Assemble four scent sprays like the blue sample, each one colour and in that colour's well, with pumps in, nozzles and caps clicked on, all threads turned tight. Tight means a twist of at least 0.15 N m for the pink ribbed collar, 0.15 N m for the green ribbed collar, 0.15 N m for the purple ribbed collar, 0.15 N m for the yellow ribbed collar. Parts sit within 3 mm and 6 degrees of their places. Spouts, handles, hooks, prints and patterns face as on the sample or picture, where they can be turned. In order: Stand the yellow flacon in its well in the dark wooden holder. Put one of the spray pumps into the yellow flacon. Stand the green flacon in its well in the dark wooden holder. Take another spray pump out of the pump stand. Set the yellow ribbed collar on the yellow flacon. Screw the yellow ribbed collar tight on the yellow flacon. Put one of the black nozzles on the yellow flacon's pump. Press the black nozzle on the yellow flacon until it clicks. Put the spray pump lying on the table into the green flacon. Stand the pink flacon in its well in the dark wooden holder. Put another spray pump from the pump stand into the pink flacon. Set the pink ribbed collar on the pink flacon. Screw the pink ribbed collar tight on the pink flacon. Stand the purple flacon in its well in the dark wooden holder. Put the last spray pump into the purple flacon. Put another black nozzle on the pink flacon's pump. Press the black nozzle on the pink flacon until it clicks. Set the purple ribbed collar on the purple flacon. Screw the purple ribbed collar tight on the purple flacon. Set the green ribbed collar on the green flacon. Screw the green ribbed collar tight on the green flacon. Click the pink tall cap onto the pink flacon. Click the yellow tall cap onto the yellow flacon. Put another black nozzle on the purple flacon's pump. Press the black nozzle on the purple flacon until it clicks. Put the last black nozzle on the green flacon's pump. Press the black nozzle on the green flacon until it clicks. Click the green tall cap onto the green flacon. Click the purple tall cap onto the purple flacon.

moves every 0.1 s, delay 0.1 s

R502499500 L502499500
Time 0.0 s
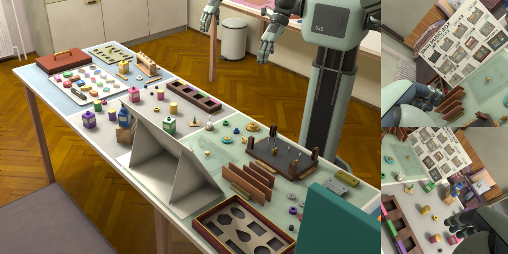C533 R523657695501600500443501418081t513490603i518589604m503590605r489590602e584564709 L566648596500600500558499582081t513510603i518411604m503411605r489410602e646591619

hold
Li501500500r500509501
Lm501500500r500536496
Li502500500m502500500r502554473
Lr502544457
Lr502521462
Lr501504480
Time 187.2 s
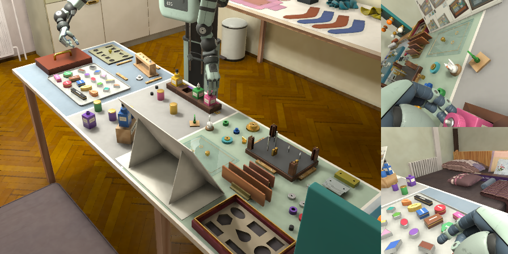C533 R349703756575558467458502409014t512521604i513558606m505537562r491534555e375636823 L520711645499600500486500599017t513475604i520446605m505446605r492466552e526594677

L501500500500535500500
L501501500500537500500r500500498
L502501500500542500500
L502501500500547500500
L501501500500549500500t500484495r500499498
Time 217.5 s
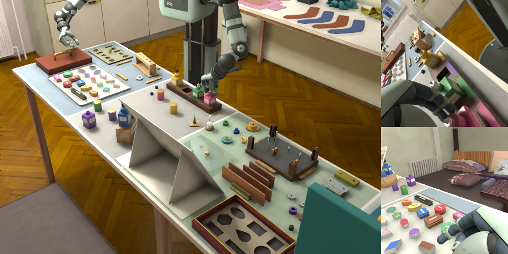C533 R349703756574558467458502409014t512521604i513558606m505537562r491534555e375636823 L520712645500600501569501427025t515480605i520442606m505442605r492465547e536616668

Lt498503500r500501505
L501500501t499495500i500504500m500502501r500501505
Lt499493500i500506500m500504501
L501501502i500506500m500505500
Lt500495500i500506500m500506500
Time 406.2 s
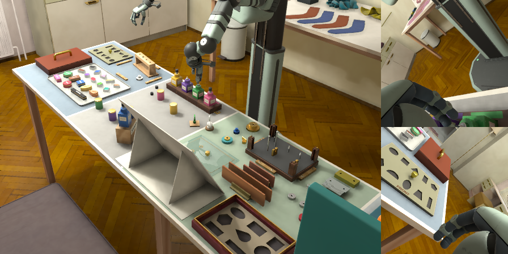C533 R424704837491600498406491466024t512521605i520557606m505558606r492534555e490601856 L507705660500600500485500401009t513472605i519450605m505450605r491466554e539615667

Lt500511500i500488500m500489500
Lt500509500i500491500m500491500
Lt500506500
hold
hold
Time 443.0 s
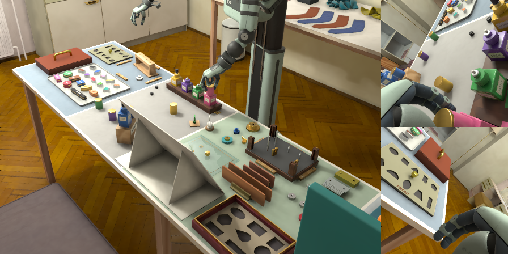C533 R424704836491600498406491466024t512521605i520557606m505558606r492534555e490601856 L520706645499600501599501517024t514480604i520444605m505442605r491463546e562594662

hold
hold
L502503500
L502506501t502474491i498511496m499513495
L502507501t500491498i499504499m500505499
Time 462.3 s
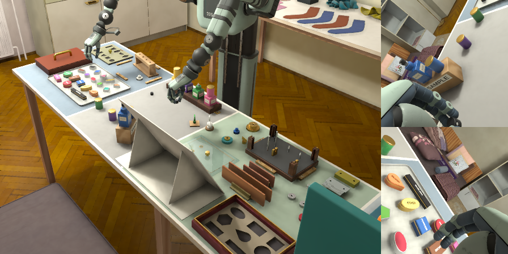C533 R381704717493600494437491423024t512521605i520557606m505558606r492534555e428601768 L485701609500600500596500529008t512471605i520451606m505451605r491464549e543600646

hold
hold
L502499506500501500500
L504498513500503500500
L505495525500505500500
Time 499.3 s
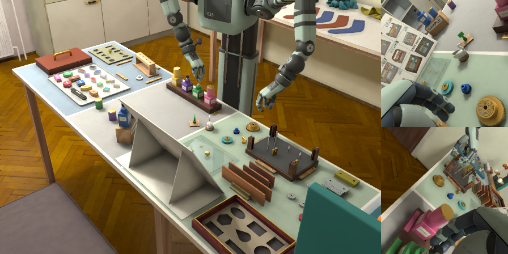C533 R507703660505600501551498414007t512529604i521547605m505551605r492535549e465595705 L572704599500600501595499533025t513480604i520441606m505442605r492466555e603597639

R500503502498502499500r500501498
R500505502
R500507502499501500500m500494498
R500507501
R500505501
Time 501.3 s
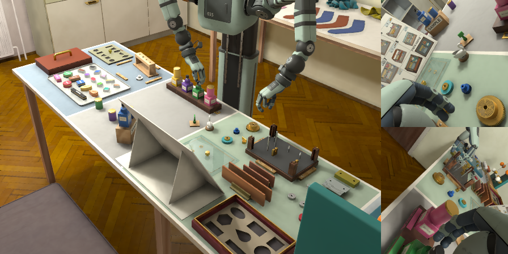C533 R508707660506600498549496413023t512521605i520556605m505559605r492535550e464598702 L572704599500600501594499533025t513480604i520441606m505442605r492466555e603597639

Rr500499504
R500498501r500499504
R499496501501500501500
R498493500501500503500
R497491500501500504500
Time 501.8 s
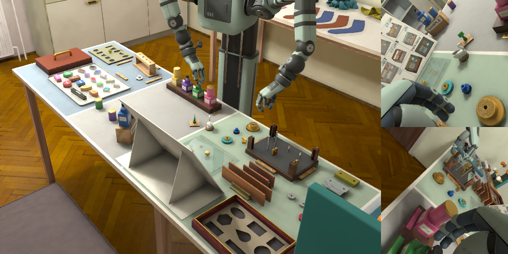C533 R507706660505600499549497413023t512521605i520557605m505557605r492534555e464597703 L572704599500600501594499533025t513480604i520441606m505442605r492466555e603597639

R497492500502500504500
hold
R499498501
hold
hold
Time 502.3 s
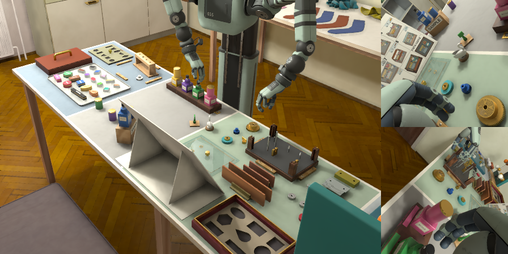C533 R506703659500600501549501413023t512521605i520557605m505557605r492534556e468593704 L572704599500600501594499533025t513480604i520441606m505442605r492466555e603597639

R500499501
Rt500503500i500499500m500498500
Rt500506500i500495500m500495500
R500499501
Rt500505500i500495500m500495500
Rt500505500i500495500m500495500
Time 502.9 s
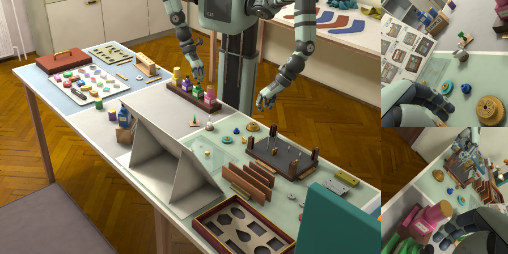C533 R506703659500600501550501413015t512526605i520553605m505553605r492534556e468593704 L572704599500600501594499533025t513480604i520441606m505442605r492466555e603597639

Rt500505500i500495500m500495500
Rt500505500i500495500m500495500
Rt500505500i500495500m500495500
Rt500506500i500495500m500495500
R500502501t500503499i500498499m500499499
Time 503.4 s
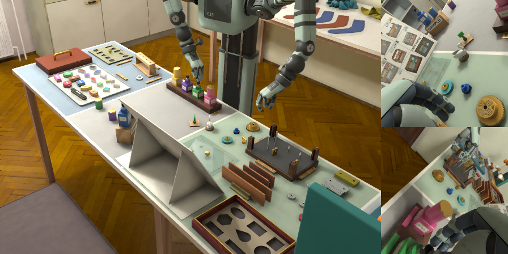C533 R506703659500600501550501413001t513533605i520546606m505546605r492534556e468593704 L572704599500600501594499533025t513480604i520441606m505442605r492466555e603597639

R500505501t501508497i499496498m500496498r500500499
R500507502t501513495i498493498m499493497r500500497
R499507502t502517493i498492497m499491496
R498508502m499493497
Rr500500498
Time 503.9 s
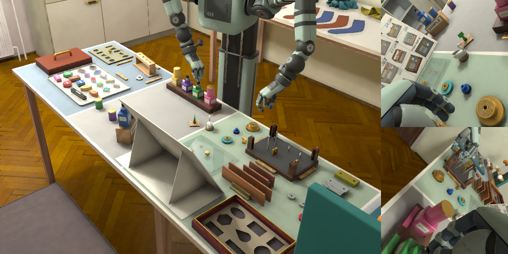C533 R507704659501600501550500413000t512535604i519540604m505541604r492534553e467594703 L572704600500600501595500533025t513480604i520441606m505442605r492466555e603597639

Ri499497499r500500498
Rr500500498
R499507503r500500498
Rr500500498
R499506503r500500498
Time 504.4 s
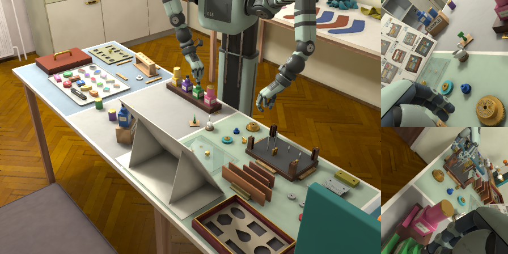C533 R507704659501600501549500413000t511536604i519538603m505541604r492534551e467595703 L572704600500600501594499533025t513480604i520441606m505442605r492466555e603597639

R498503503r500501498
R498500503
R499499502r500501499
R500500501r500501499
R501503501
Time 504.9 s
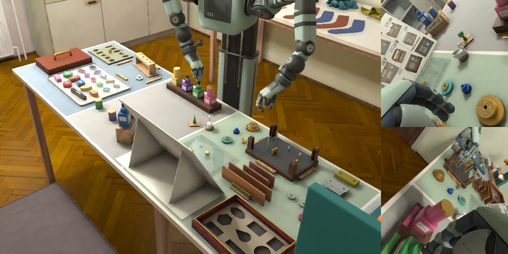C533 R506704659500600501550501413000t512537604i519540604m505541604r492535548e468594703 L572704599500600501594499533025t513480604i520441606m505442605r492466555e603597639

R501506501
R500508501
R499510502
R499511502
hold
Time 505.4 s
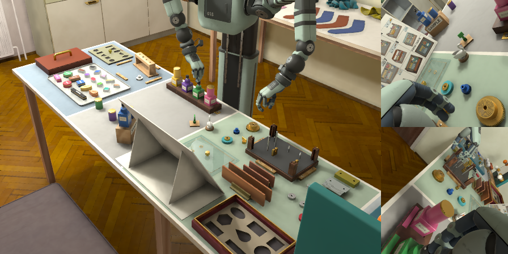C533 R507704659501600500549500413000t511536604i519538603m505541604r492536547e468595703 L572704600500600501595500533025t513480604i520441606m505442605r492466555e603597639

hold
hold
R499511503
R499512503
R499513503
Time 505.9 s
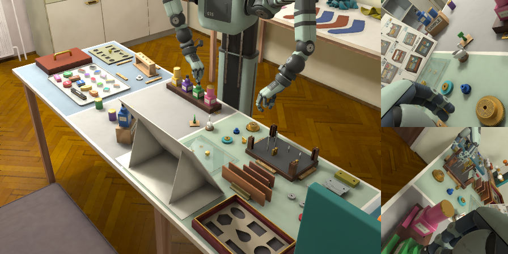C533 R507704659501600500549500413000t511535604i518537603m505541604r492536547e468595703 L572704600500600501595499533025t513480604i520441606m505442605r492466555e603597638

R499513502
hold
hold
hold
hold
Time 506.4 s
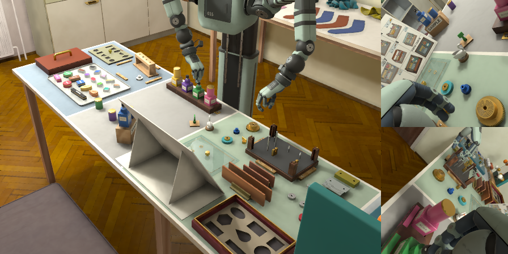C533 R507705659501600501549500413000t510535604i518534601m505541604r492536547e468596702 L572704600500600501595500533025t513480604i520441606m505442605r492466555e603597638

R500512502
R501512502
R501512501
R502512501
hold
hold
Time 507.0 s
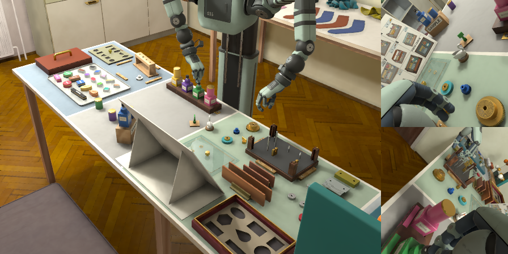C533 R507705658500600501549500413000t510535604i518534601m505541604r492536547e468596702 L572704600500600501595499533025t513480604i520441606m505442605r492466555e603597638

R501511501
R501510501
R501508501
R501506501
R501504501
R501502501
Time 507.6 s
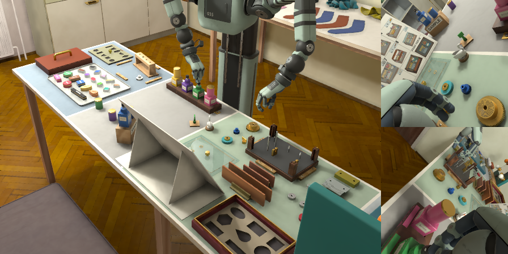C533 R507705658500600501549501413000t510535604i518535602m505541604r492536547e468595702 L572704600500600501594499533025t513480604i520441606m505442605r492466555e603597639

R501501501
hold
hold
R500502502
hold
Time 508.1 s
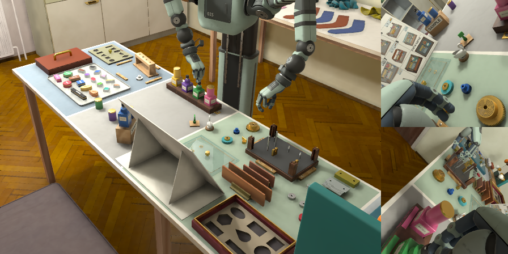C533 R507704658500600501550501413000t511537604i519537603m505541604r492536547e469595703 L572704600500600501594499533025t513480604i520441606m505442605r492466555e603597639

hold
R500501502
R500500502
R500499502
R500498502
hold
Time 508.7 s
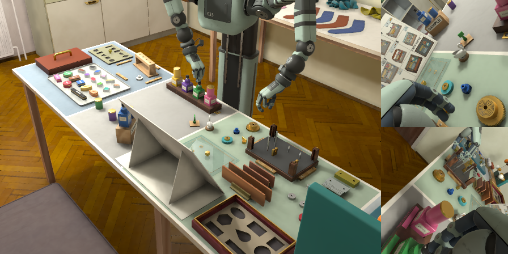C533 R507704659500600501550501413000t512538604i519540604m505541604r492536547e468594703 L572704599500600501594499533025t513480604i520441606m505442605r492466555e603597639

hold
hold
R501500500500500501500
R503501500501500502500
R502505500500500502500
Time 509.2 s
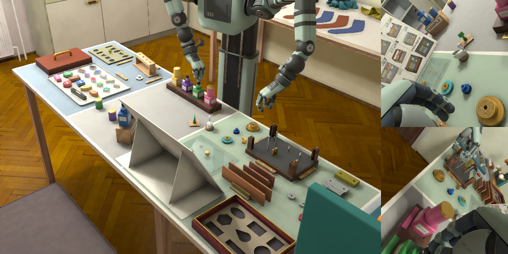C533 R508704658499600502550502413000t512538604i519540604m505542604r492536547e469594703 L572704600500600501594499533025t513480604i520441606m505442605r492466555e603597639

R500508501
R499509503t502512495m500495497r500501499
Rt503513494
Rm500494497
hold
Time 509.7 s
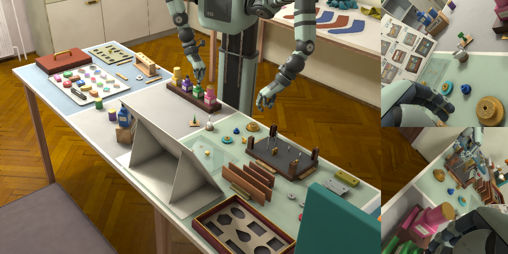C533 R508704658498600501549502413000t512539603i520541604m505543605r492537546e471594702 L572704600500600501595499533025t513480604i520441606m505442605r492466555e603597639

Rt502513495
hold
hold
R499510502
R499511502
R498513503
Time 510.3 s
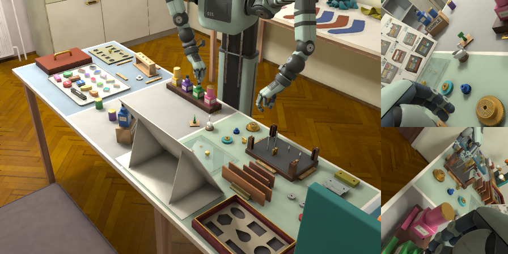C533 R508704658498600501549502413000t512539603i520541605m505543605r492537546e471594702 L572704600500600501594500533025t513480604i520441606m505442605r492466555e603597639

R498514503
hold
hold
R498509503
R498504503
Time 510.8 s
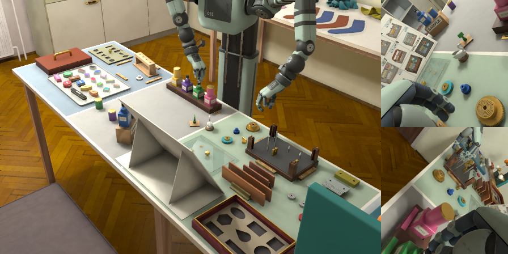C533 R508704658498600501549502413000t512540603i520541605m506543605r492537546e470594702 L572704600500600501595500533025t513480604i520441606m505442605r492466555e603597638

R498499503
R498494504r500499501
R499493504t502506497i499500499m499498498r500499502
Rt501493500i500509501m500508500r500497505
Rt500484501i501514501m500514500r500500506
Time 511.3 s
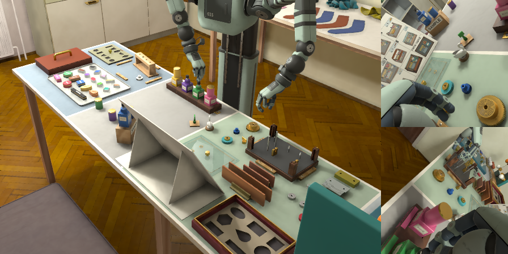C533 R507702659498600502550502413000t512539604i520542605m505543605r492536548e470592704 L572704599500600501594499533025t513480604i520441606m505442605r492466555e603597639

Rt501483501i502513501m500513501r500499507
Ri500509500
Rt500494500
hold
hold
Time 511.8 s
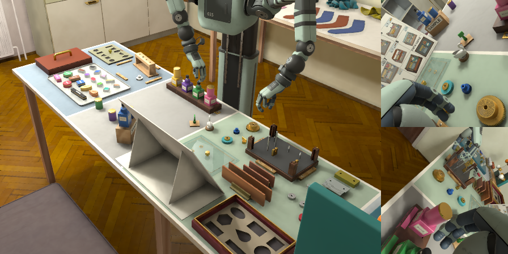C533 R507702659498600502550502413023t513522604i520557605m505557605r492534555e470592704 L572704599500600501595499533025t513480604i520441606m505442605r492466555e603597639

hold
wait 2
R499504502
R499509503500500499500
R499511502500500498500
R498509502
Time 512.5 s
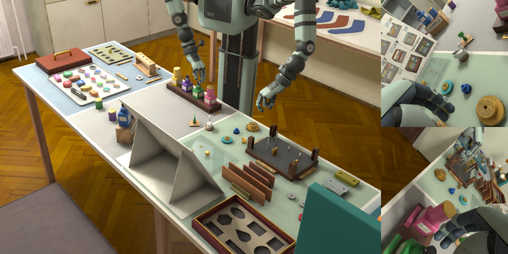C533 R507705659499600502550502413023t513521604i520557605m505557605r492534555e470594703 L572704599500600501594499533025t513480604i520441606m505442605r492466555e603597639

R499505501499501499500
hold
hold
Rt500502500i500499500m500498500
Rt500506500i500495500m500495500
Rm500495500
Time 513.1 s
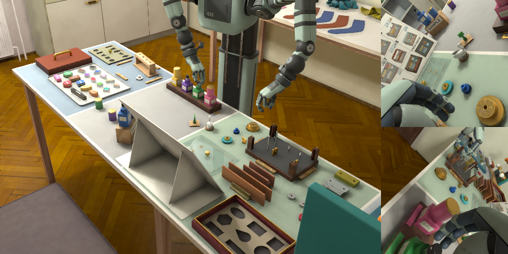C533 R507707659500600501549501413023t513521604i520557605m505557605r492534555e468596701 L572704600500600501594499533025t513480604i520441606m505442605r492466555e603597639

Rt500505500i500495500m500495500
Rt500504500i500495500m500495500
Rt500504500i500495500m500494500
Rt500499500i500498500m500494500
Rt500499500i500501500m500494500
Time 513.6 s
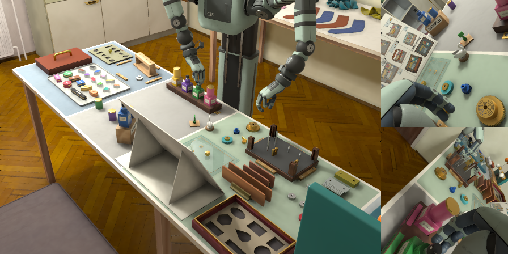C533 R507707659500600501549501413010t513527605i520551606m505549606r492534555e468596701 L572704599500600501594499533025t513480604i520441606m505442605r492466555e603597639

Rt500506499i499497499m500498499
Rt501513496i499494498m500498497r500500498
Rm500499498
Rt501512496i499494498m500497498r500500497
Ri499493498
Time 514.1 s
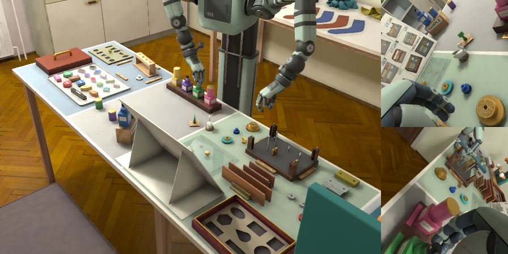C533 R507707659500600501549501413007t512529604i520550606m505546605r492534554e468596701 L572704599500600501594499533025t513480604i520441606m505442605r492466555e603597639

R500498502m500496498r500500498
R500497502r500500498
R499497501i498492497r500500498
R499497501
Rt502511497r500500498
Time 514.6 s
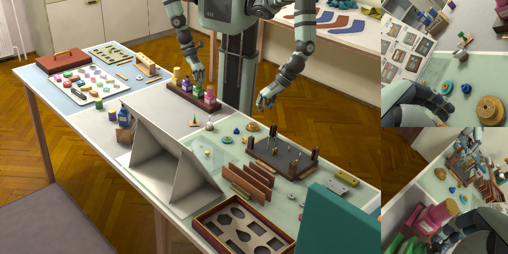C533 R507706659500600501549501413006t512529604i521550606m505546605r492534551e468596702 L572704599500600501594499533025t513480604i520441606m505442605r492466555e603597639

hold
hold
R500500502r500501498
R500501501
R500502501500503500500
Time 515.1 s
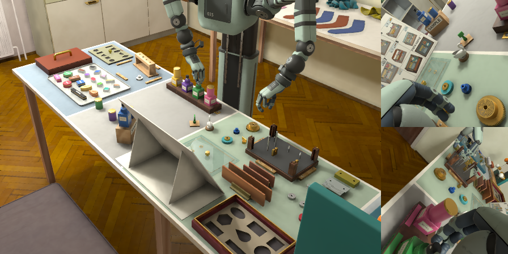C533 R507706659500600501549501413006t512529605i520550605m505546605r492535548e468596702 L572704599500600501594499533025t513480604i520441606m505442605r492466555e603597639

R500502501500507500500
R500501502500512500500
R500500502500515500500
R500500502500515500500
R500500501500514500500e510501496
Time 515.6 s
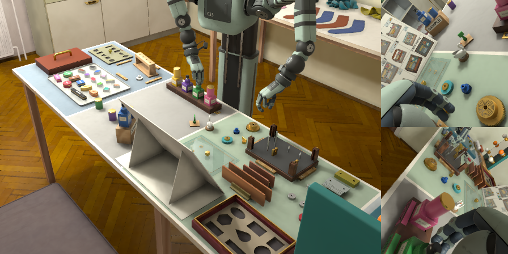C533 R507707659500600501531501405006t512529605i520550605m505546605r492535547e472595701 L572704599500600501594499533025t513480604i520441606m505442605r492466555e603597639

R500500501500511500500
R500500502500507500500t504511496m500497499r500501499e501503498
R500500502t505512496
hold
hold
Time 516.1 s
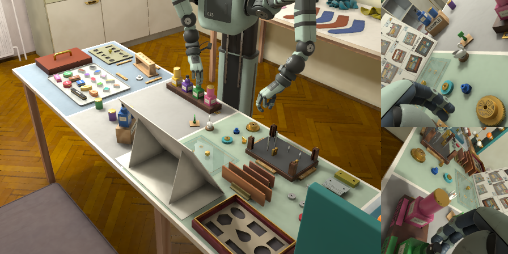C533 R507707659501600501517501401006t512529604i520550605m506546605r492536547e474596700 L572704599500600501594499533025t513480604i520441606m505442605r492466555e603597639

R500500501500502500500
R500500501500504500500
R500500502500506500500t504514495i498491497e500505497
R500500502500508500500t504515495i498490497m499496498e496508497
R500500501500507500500t504516494m499495498
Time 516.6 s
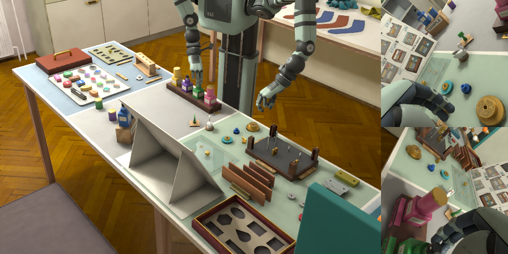C533 R507707659501600502510501401006t512529604i520550605m506546605r492536546e475596699 L572704599500600501594499533025t513480604i520441606m505442605r492466555e603597639

R500500501500505500500i498490496
Rm500496498
hold
hold
Rt504511496i498492497m500498499
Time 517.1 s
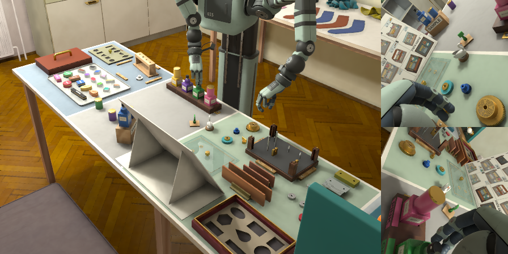C533 R507707659501600502504502400005t512530604i521550605m505545604r492536546e475597699 L572704599500600501594499533025t513480604i520441606m505442605r492466555e603597639

R500499501t501504499i499497499m500499500
Rt500499500i499500500m500501500
Ri500501500
Rt500499500m500501500
Ri500501500m500501500
Rt500497500i500503500m500504500
R500499502t501493500i500507500m500511500r500499503
R500497502t501492500m500512500r500498505
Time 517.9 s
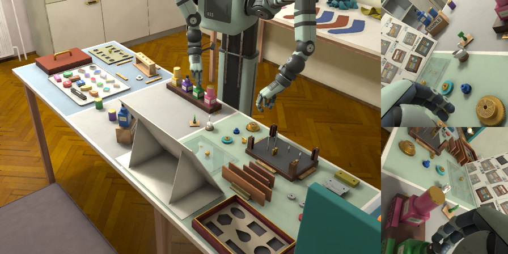C533 R507707659501600502504502400010t512527604i521553606m505547604r492536546e475597699 L572704599500600501594499533025t513480604i520441606m505442605r492466555e603597639

R499494501t501495500i499504500m500508501r500498506
R498490501499501500500t500498500i499501500r500499505
R496488501r500500504
R487489500500502500500r500500503
R477491499500503500500t500499500i500501500m500501500
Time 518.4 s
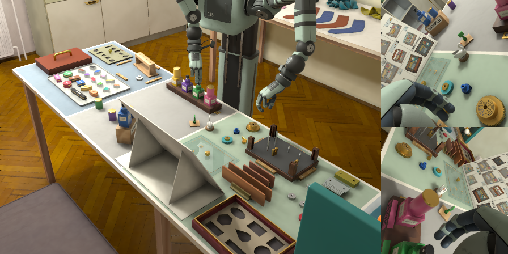C533 R506703659501600501503501400026t513520604i520559606m505558605r492534554e475594701 L572704599500600501594499533025t513480604i520441606m505442605r492466555e603597639

R464495498500504500500t500495500i500504500m500505500
R454499497500505500500t500492500i500508500m500508500e465503514
R448502496500506500500t500491500i500509500m500509500e463507515
R446503495500506500500
R446503495500506500500
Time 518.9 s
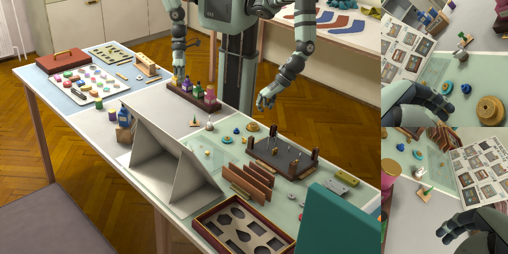C533 R486701657501600501495501400039t512514604i520566606m505566606r492534555e460593708 L572704599500600501595499533025t513480604i520441606m505442605r492466555e603597639

R446502495499507501500
R446502495499507501500
R446503495500507500500
R445503496500506500500
R445502496499506500500
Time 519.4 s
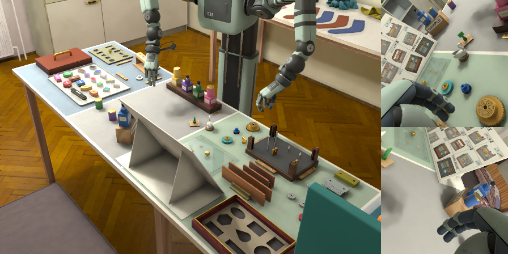C533 R456703654501600501482501402046t512511604i520569606m505569606r492534555e446597717 L572704600500600501594499533025t513480604i520441606m505442605r492466555e603597639

R446502495499507500500
R446503495500507501500
R446505495500506501500
R447506495499506500500
R448509496499507500500
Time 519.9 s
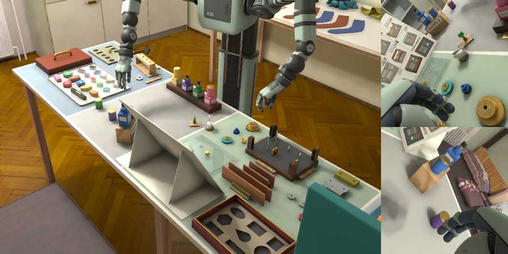C533 R425706651500600501470501404046t512511604i520569606m505569606r492534555e438604721 L572704599500600501594499533025t513480604i520441606m505442605r492466555e603597639

R451512496500506500500
R460514497500505500500
R470513498499504501500
R481510499
R491506500500501500500
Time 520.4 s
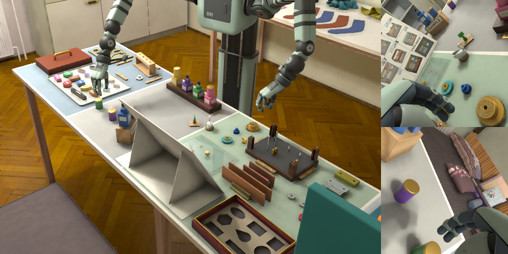C533 R401712648500600500461500408046t512511604i520569606m505569606r492534555e434617720 L572704599500600501594499533025t513480604i520441606m505442605r492466555e603597639

R497503501
R500500501
hold
hold
R499502499
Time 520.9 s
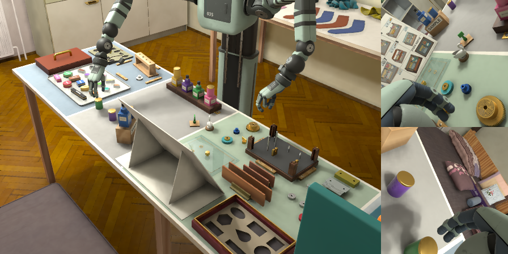C533 R399714648501600500460501408046t512511604i520569606m505569606r492534555e434620719 L572704600500600501594499533025t513480604i520441606m505442605r492466555e603597639

R498505497
R498512496499500501500
R497516495t500503500i500498500m500498500
R498517497t500506500i500495500m500495500
R500514500m500495500
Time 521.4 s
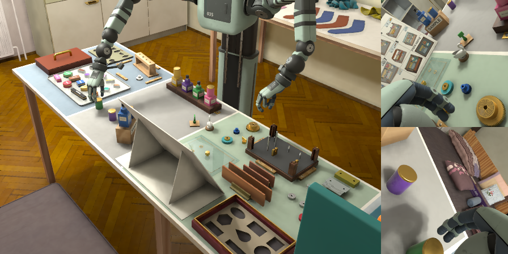C533 R397720645500600500460500408044t513512604i520568606m505568606r492534555e434626717 L572704599500600501594499533025t513480604i520441606m505442605r492466555e603597639

R500507502t500505500i500495500m500495500
Rt500504500i500494500m500495500
R500499501t500504500i500494500m500495500
Rt500504500i500494500m500494500
Rt500499500m500494500
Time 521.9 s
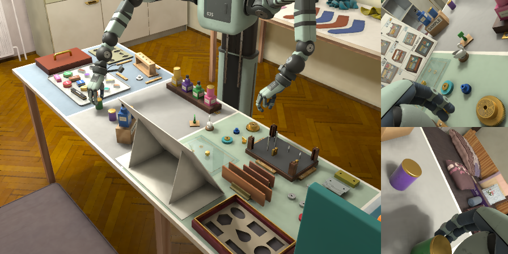C533 R397723645500600500460499408029t513518605i520560606m505560606r492534555e435630716 L572704600500600501594499533025t513480604i520441606m505442605r492466555e603597639

Rt500504499i500497499m500498499
Rt501513497i499495498m500496498r500500498
Rt502522495i499492498m500494497
R500498502t502521495i499491498m500492497r500500497
R501493502t502520494i499489497m500490496
